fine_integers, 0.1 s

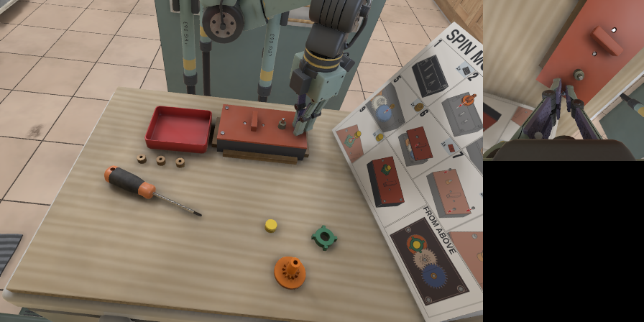R 551 227 82, 0 0 -100, -77 -63 0, 7. Base. Camera 1032 135 516, -63 -3 -78, -14 99 7
55066,22705,8161,28374,-13440,18,730,0,0,0

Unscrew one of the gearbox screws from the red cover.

55102,22699,8162,28361,-13449,26,0,2,-2,0
